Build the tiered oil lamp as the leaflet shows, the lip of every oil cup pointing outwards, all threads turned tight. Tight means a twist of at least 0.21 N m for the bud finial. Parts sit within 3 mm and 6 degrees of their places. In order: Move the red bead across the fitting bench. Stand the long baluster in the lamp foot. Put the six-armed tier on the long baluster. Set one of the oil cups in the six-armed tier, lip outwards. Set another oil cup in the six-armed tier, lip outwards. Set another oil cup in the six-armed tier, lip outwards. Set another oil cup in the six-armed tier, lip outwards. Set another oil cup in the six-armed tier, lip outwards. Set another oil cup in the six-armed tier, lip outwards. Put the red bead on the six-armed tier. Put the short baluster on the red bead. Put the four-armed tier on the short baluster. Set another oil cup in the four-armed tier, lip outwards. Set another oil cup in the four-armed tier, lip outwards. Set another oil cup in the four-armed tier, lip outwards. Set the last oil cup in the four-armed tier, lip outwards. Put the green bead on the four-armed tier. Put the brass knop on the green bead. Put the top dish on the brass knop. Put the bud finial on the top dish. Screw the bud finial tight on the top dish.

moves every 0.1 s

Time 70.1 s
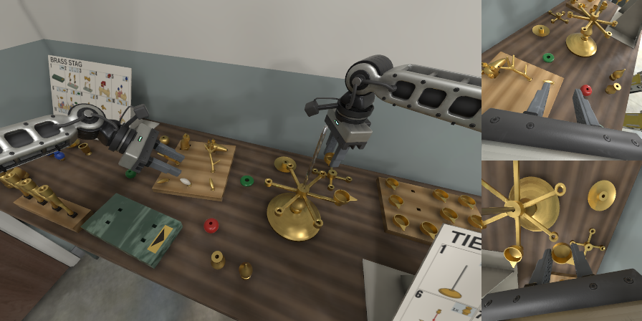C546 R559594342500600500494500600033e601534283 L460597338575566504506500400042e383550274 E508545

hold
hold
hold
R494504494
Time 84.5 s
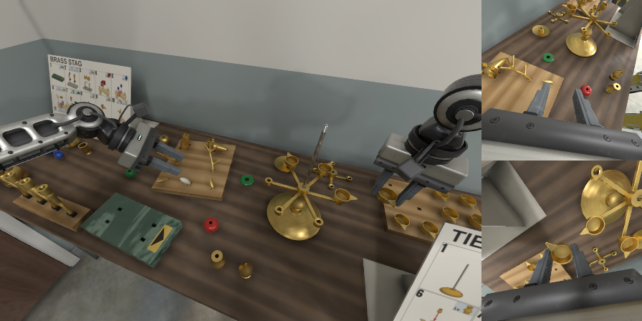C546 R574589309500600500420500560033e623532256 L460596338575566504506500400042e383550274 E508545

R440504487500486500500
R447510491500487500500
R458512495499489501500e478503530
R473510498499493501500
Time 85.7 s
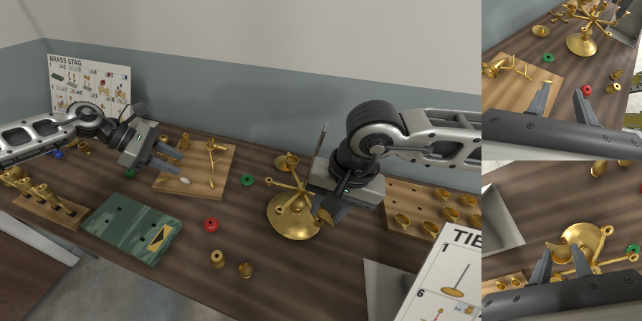C546 R544596302500600499409501541033e610535275 L460596338575566504506500400042e383550274 E508545

R498511499
R500510500
R501506500
hold
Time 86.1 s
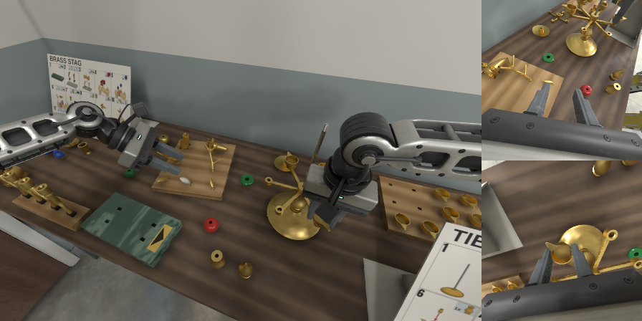C546 R543600302500600499408500540033e609537275 L460596338575566504506500400042e383550274 E508545

R500500500
hold
R500500500500500500523
hold
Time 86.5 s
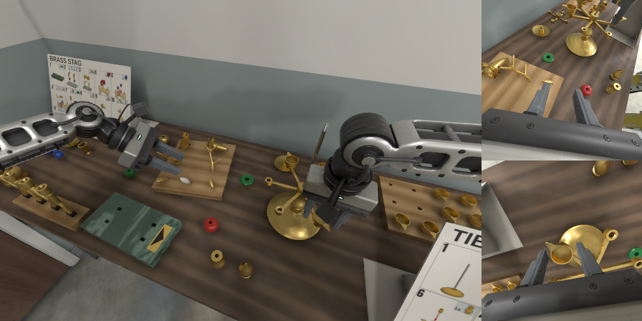C546 R543600302500600500408500540056e609537275 L460596338575566504506500400042e383550274 E508545

hold
hold
R500497500
R503483501
R509470502
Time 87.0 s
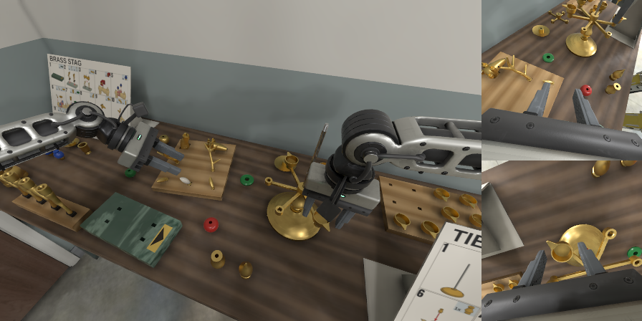C546 R544597302500600500408500540056e610535275 L460596338575566504506500400042e383550274 E508545

R528474506
R548484510500499500500
R560491512500498500500
R564494512500497500500e522496462
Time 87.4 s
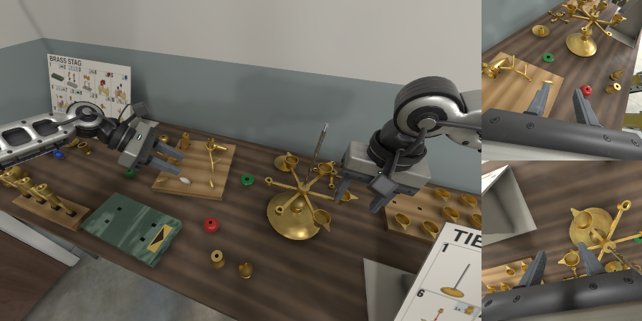C546 R562589306500600500408500539056e619532263 L460595338575566504506500400042e383550274 E508545

R564495513e518495465
R561495512500498500500
R551496510500498499500
R539497508
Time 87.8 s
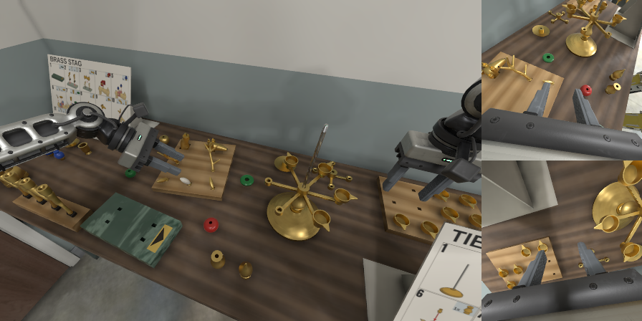C546 R587587311499600500407500536056e626531250 L460596338575566505506500400042e383550274 E508545

R521499505500499499500
hold
R500500500
hold
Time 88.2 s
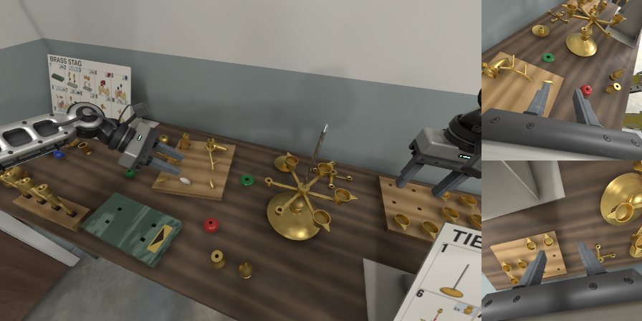C546 R593586312500600500406500535056e626531248 L460596338575566504506500400042e383550274 E508545

hold
Re499493500
Re500488499
Re499488501
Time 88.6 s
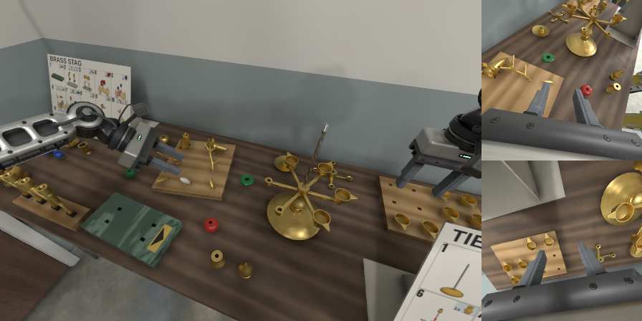C546 R593586312500600500406500535056e626528248 L460596338575566505506500400042e383550274 E508545

Re499486500
Re498484501
Re498484500
R500500500e498485500
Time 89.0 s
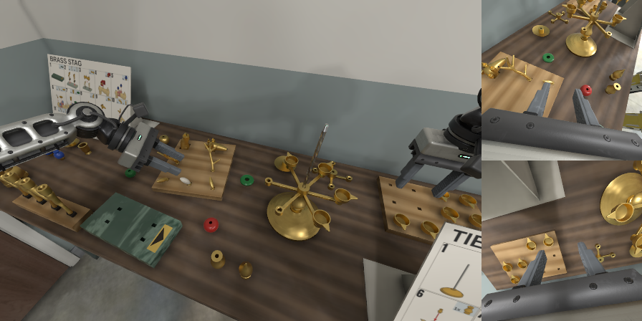C546 R593586312500600500406500535056e625522249 L460596338575566504506500400042e383550274 E508545

Re498490501
hold
hold
hold
R507513502
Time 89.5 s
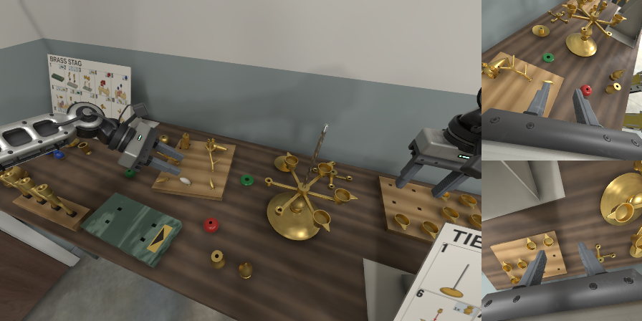C546 R593587312500600500406500535056e625519249 L460596338575566504506500400042e383550274 E508545

R514528503
R520539504500499500500
R523544505
R524545504
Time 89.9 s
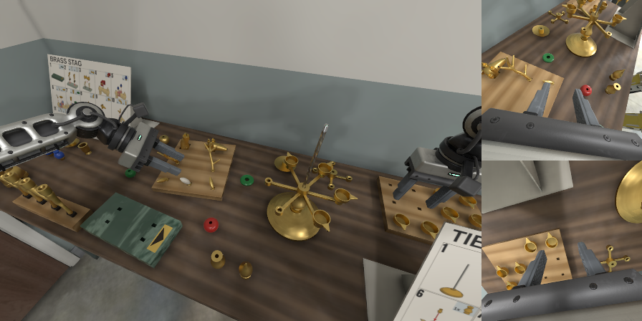C546 R601602314500600500406500534056e625525250 L460596338575566505506500400042e383550274 E508545

R523543504501499500500
R519535504
R513525503
R507513502
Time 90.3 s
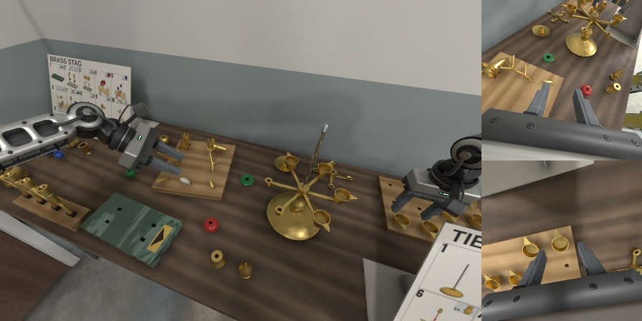C546 R609618316500600500406500534056e624530253 L460596338575566504506500400042e383550274 E508545

hold
R500500500500500500500
hold
R500502499e499497501
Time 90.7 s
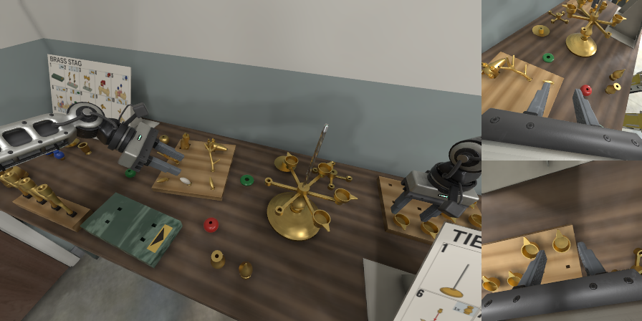C546 R610619316500600500406500533056e624531253 L460596338575566504506500400042e383550274 E508545

R500510499
R499518500
R500521499
R500517500
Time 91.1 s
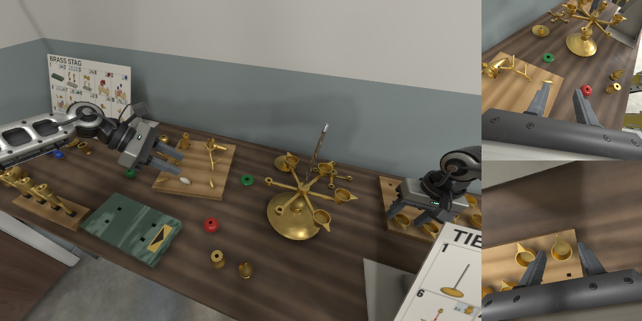C546 R610626316500600500406500533056e623532255 L460596338575566504506500400042e383550274 E508545

R500509500
R500503500
hold
hold
R500500500500500500460
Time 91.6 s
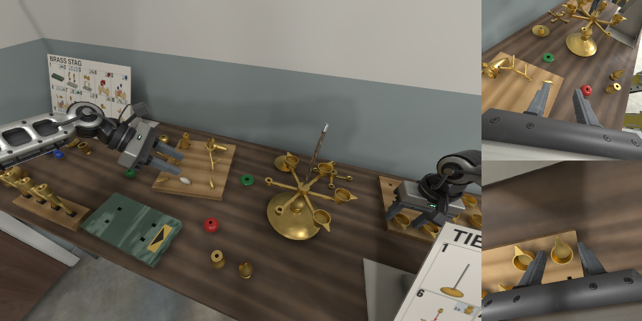C546 R610627316500600500406500533056e623533256 L460596338575566504506500400042e383550274 E508545

R500500500500500500460
R500500500500500500460
R500500500500500500490
R500497500500500500490
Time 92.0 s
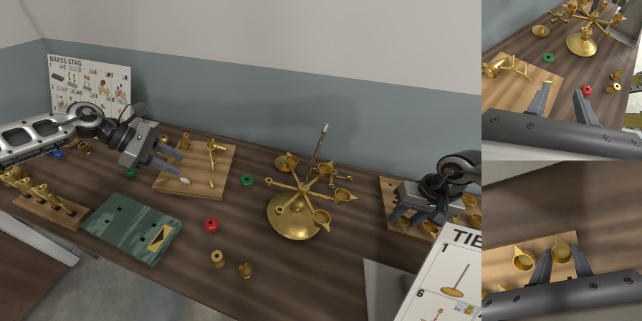C546 R610627316500600500406500533033e623533256 L460596338575566504506500400042e383550274 E508545

R500483500500500500490
R498468500500501500500
R493458501502506499500
R486454503505511498500
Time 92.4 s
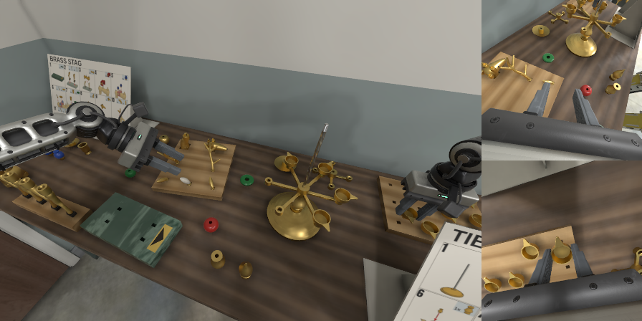C546 R608616316501600502407500537033e625529252 L460596338575566504506500400042e383550274 E508545

R479448504507516496500
R474443504509520495500
R472441504509521494500
R470443502508521493500
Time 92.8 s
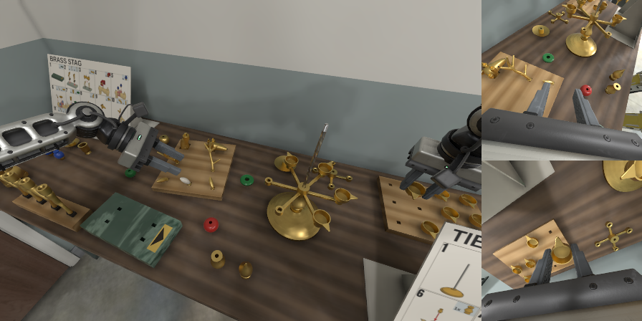C546 R598591317510599513421500561033e626522248 L460596338575566504506500400042e383550274 E508545

R465447498507519493500
R459453492506517494500e487473518
R452462485504513496500e483471521
R447471479502508497500
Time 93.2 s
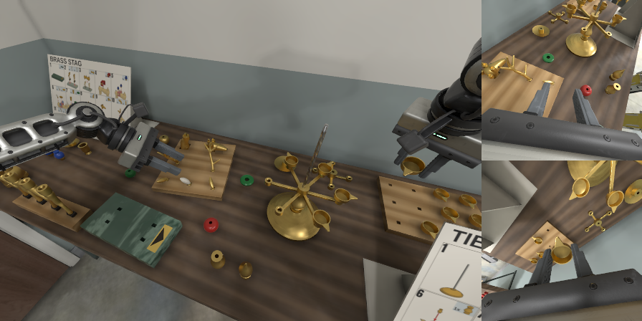C546 R580571314523596519438500579033e620511255 L460596338575566504506500400042e383550274 E508545

R445482473
R443491470499500501500
R441501470498497503500e472484529
R439510474497496505500e467488533
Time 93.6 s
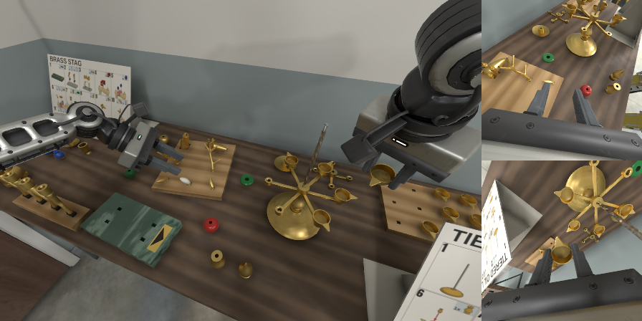C546 R556566301524595518439500579033e609503267 L460596338575566504506500400042e383550274 E508545

R440523484494496507500e464498537
R444535496492496510500e466512537
R455545511491498512500
R467548522491499512500
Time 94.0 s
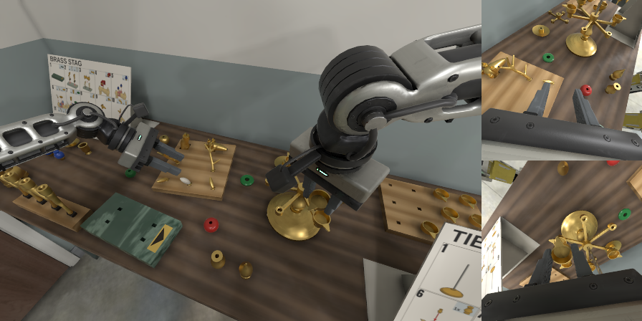C546 R533579299512599509435501576033e595507282 L461596338575566504506500400042e383550274 E508545

R479543525492500511500
R487533522494500508500
R494519513497500505500
R498508505
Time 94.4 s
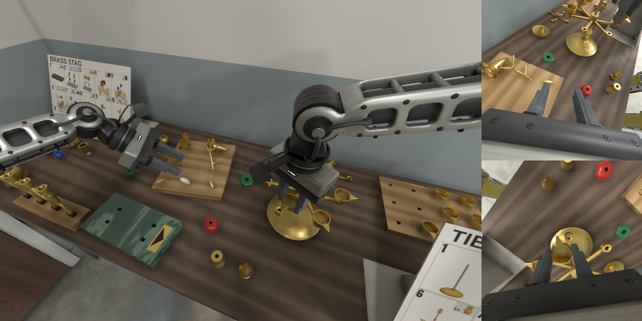C546 R526593307501600500435501576033e592518287 L460596338575566504506500400042e383550274 E508545

hold
hold
R494505503500499500500
R488509506
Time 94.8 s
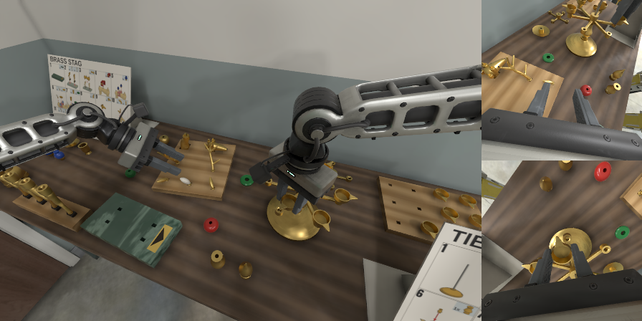C546 R525594308500600500435500576033e591519288 L460596338575566505506500400042e383550274 E508545

R490511505500499500500
R496510502
R499510500
R499509500
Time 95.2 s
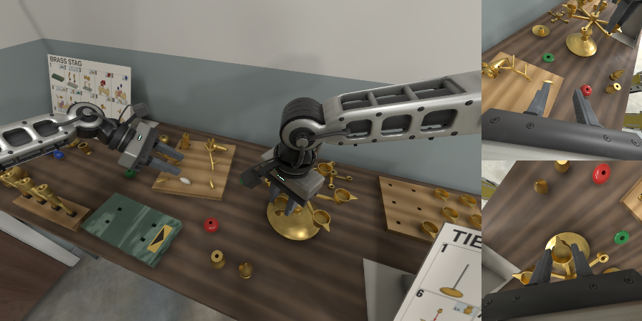C546 R522599309500600500434500575033e588522290 L460596338575566504506500400042e383550274 E508545

R500506500
hold
hold
hold
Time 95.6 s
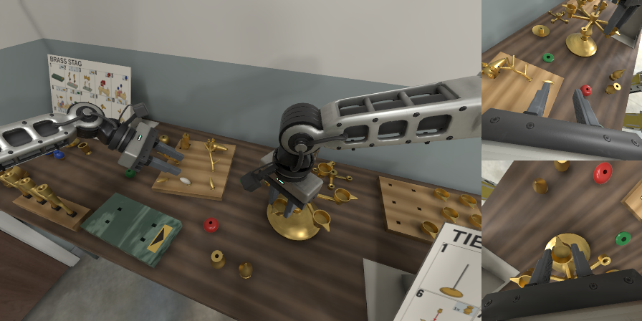C546 R522600309500600500434500575033e588523290 L460596338575566504506500400042e383550274 E508545

R500500500500500500523
hold
hold
hold
R500497500
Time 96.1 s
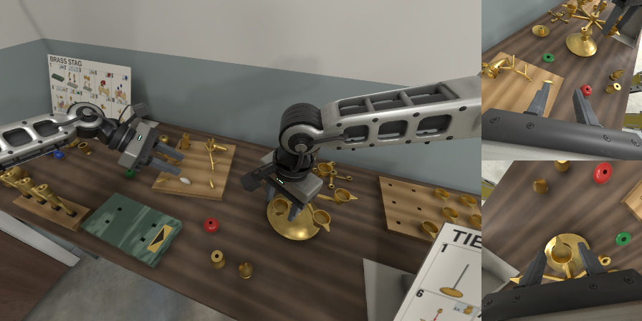C546 R522600309500600500434500575056e588523290 L460596338575566504506500400042e383550274 E508545

R501482499
R502466498500501500500e504479494
R507454492500504500500
R513448486500507499500
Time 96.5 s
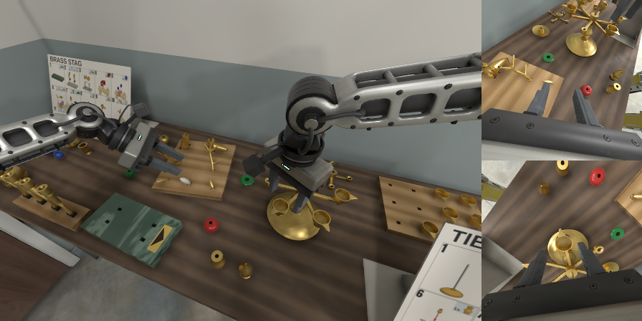C546 R524587308500600500436500577056e591515287 L460596338575566504506500400042e383550274 E508545

R519444482500510499500
R525445481500513499500
R538457486500521500500e533481464
R551473492499530502500e539493458
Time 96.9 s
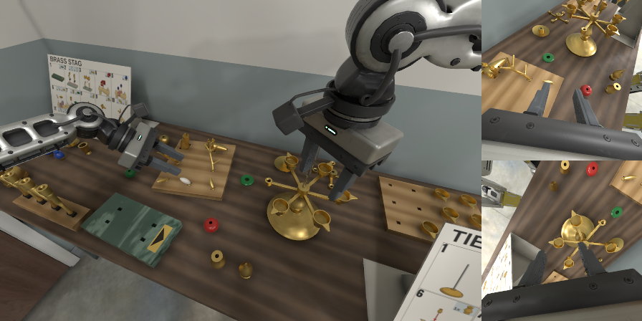C546 R536565301501600501454499589056e603505275 L461596338575565504506500400042e383550274 E508545

R558493500498535504500e542509457
R560511508498536505500e538520459
R560522513499536505500
R559527515500536505500
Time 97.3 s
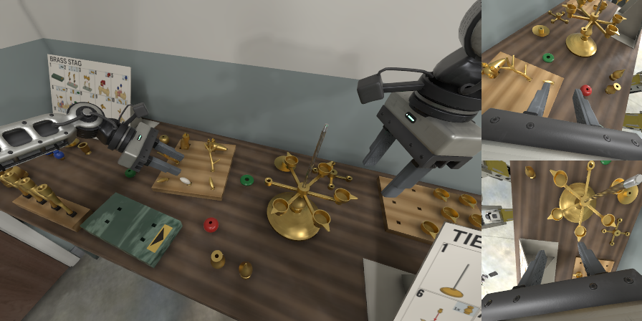C546 R561567303493600501506500600056e620512256 L460596338575566504506500400042e383550274 E508545

R558528515501536504500
R558529516501535504500
R558529517502535504500
R559529516503535504500
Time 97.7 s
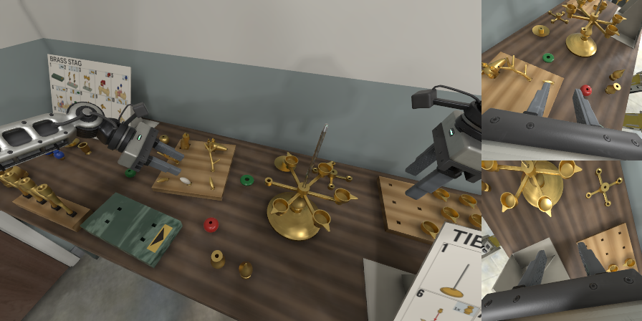C546 R586579310488599507556501583056e627522243 L460596338575566504506500400042e383550274 E508545

R559528516504535503500e506511480
R559528517505535502500
R559528518505535502500
R560529517505535502500
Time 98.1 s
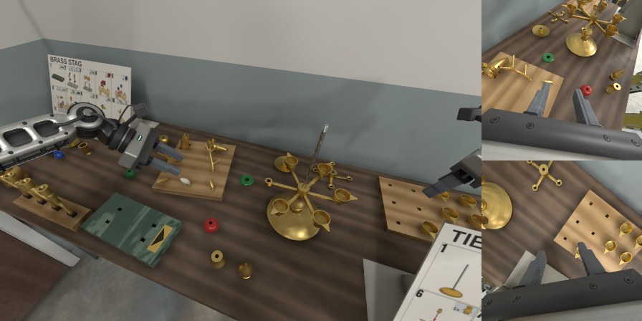C546 R612592317490598519590501543056e629527237 L460596338575566505506500400042e383550274 E508545

R560528517506535500500
R560528517506535500500
R561528517506535500500
R561528517505535499500e493506524
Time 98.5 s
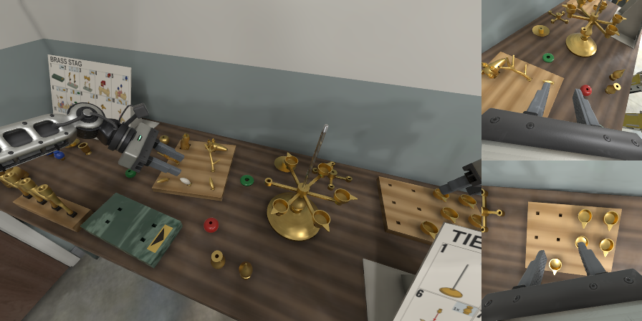C546 R638604324502596529600501491056e629531240 L460596338575566505506500400042e383550274 E508545

R560527517505535498500e491506532
R558525517505534497500
R549522513504528497500
R537517510503521497500
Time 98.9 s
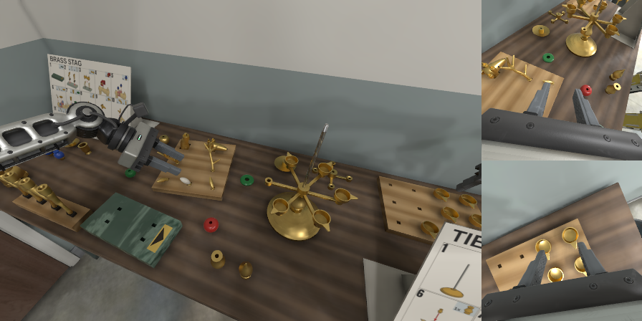C546 R663615330519594529584500445056e624535254 L460596338575566505506500400042e383550274 E508545

R520509507502512498500
hold
R499500502501500499500
hold
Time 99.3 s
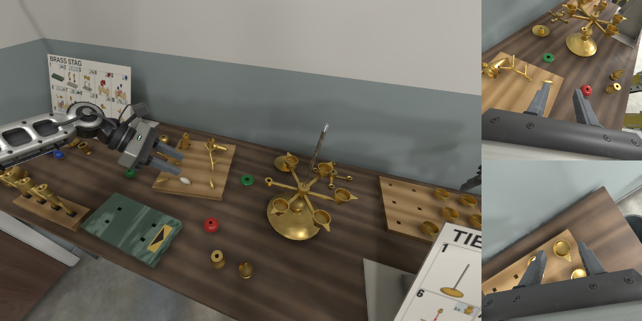C546 R668618332523593529577500437056e621538259 L460596338575566505506500400042e383550274 E508545

hold
R500511502
R500521503
R501522503
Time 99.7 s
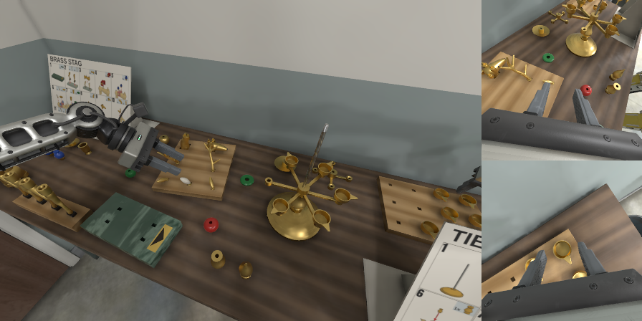C546 R668622332524593529578500437056e620542261 L460596338575566504506500400042e383550274 E508545

R501517502
R500509501
hold
R500500500
hold
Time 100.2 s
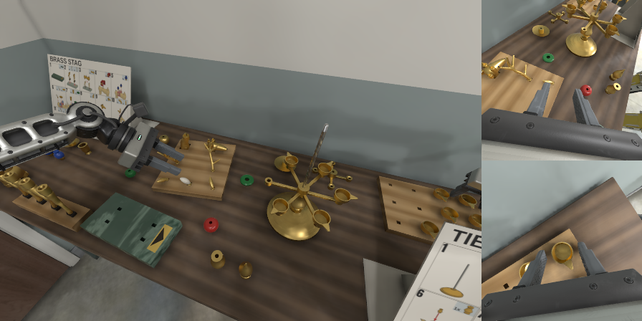C546 R668627333524593529578500437056e618546263 L460596338575566504506500400042e383550274 E508545

R500500500500500500460
R500500500500500500460
R500500500500500500460
R500500500500500500490
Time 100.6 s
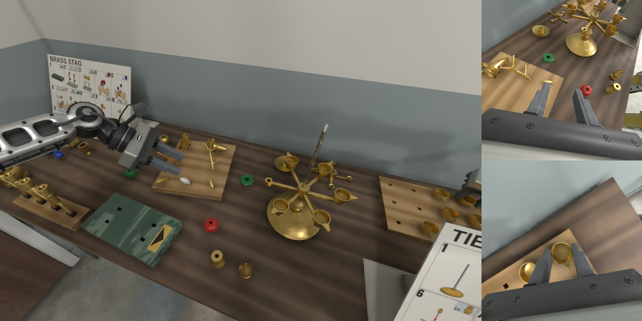C546 R668627333524593529578500437035e618546263 L460596338575566504506500400042e383550274 E508545

R500498500500500500490
R500484500500500500490
R498467501
R490456501502504498500
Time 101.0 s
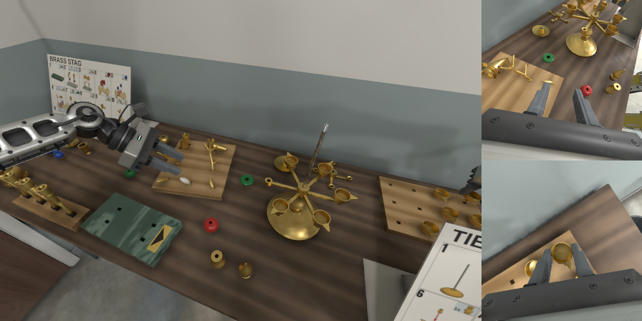C546 R668620333524593529578500437035e620540260 L460596338575566504506500400042e383550274 E508545

R480454501503508497500
R470450501505512496500e513471473
R463447502505515494500
R456449504505515495500
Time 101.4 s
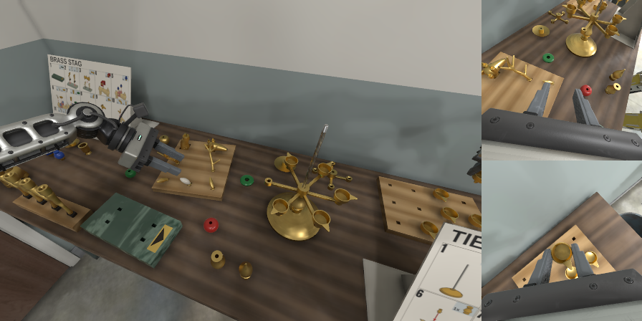C546 R656598334535588531566500425035e626527249 L460596338575566504506500400042e383550274 E508545

R451455505503514497500
R446461505500513499500
R442465506499511501500
R439469507498510502500e485479525
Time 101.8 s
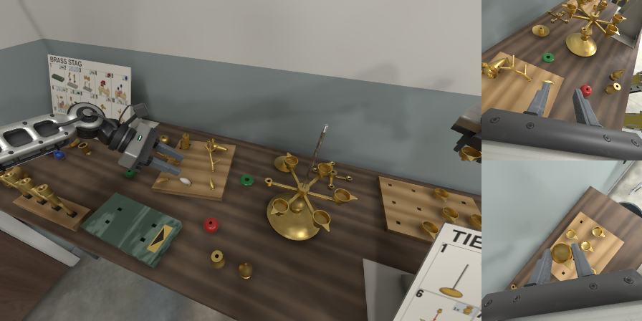C546 R633580336543587526551501414035e624520252 L460596338575566504506500400042e383550274 E508545

R437473507497510504500e481478529
R435475507497509505500e478481531
R434476507497509505500e475482531
R435476507497509505500
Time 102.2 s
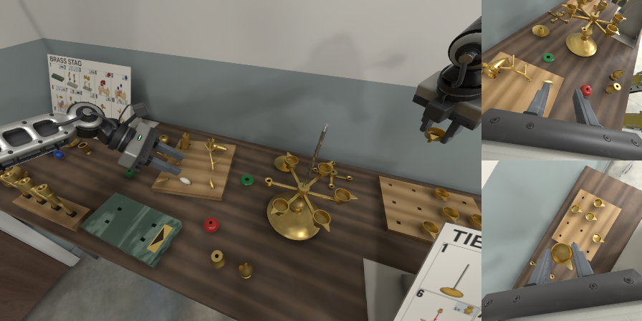C546 R605568338541590517538500407035e615511265 L460596338575566504506500400042e383550274 E508545

R435475508498509505500
R435476507498509506500e464480528
R436476507498509506500
R436475507499508505500
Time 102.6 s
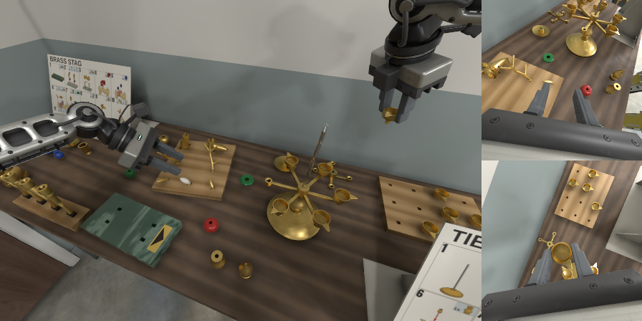C546 R577557341535593509525500403035e599503277 L460596338575566505506500400042e383550274 E508545

R435476507499508505500
R436477507499509505500
R435480507499508505500
R434489504500506504500
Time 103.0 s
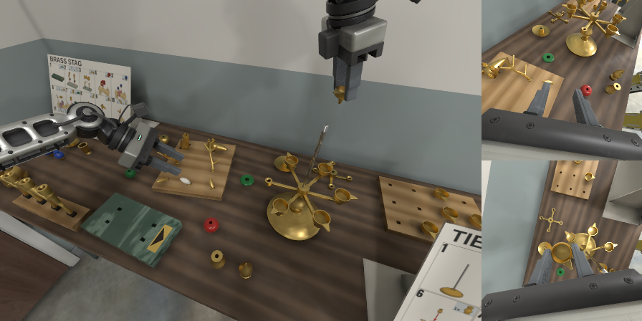C546 R549547344529596503512500401035e579500287 L460596338575566504506500400042e383550274 E508545

R435502500500503503500
R442522495500499501500
R452540491501495499500
R466553486501492497500
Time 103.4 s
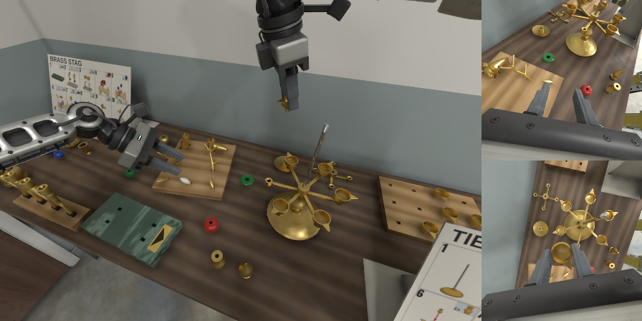C546 R523556342528596504512500401035e562503292 L461596338575566504506500400042e383550274 E508545

R476559484501490496500
R482561483501488496500e491519507
R484560484501488496500e489521507
R487550486501491496500e490525507
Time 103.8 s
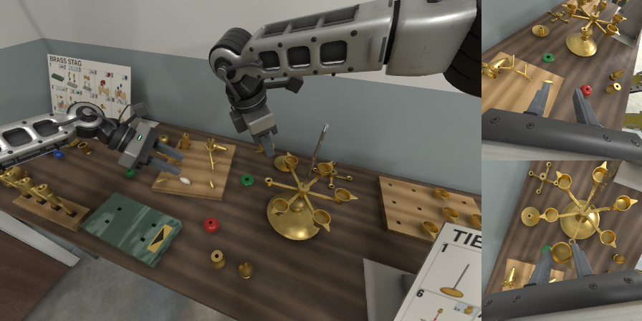C546 R514582335533594510529500404035e557512296 L460596338575566504506500400042e383550274 E508545

R490538489501493497500
R494521495
hold
R500499500
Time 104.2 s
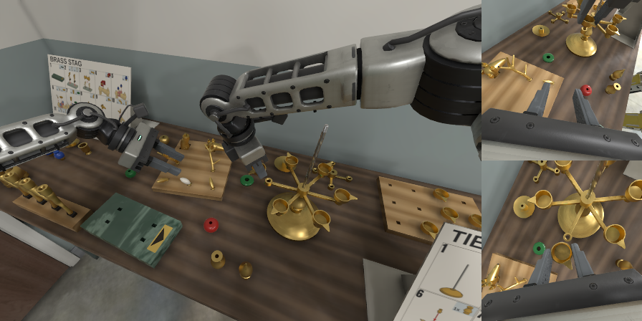C546 R512593332535593513535500406035e555519297 L460596338575566504506500400042e383550274 E508545

hold
R502500500
R511503498500499500500
R520506496
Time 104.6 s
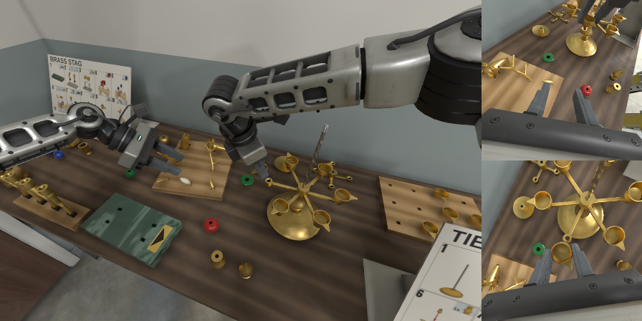C546 R514593332535593513535500406035e557518297 L461596338575566504506500400042e383550274 E508545

R518507497
R510509499
R504510499
R501510498
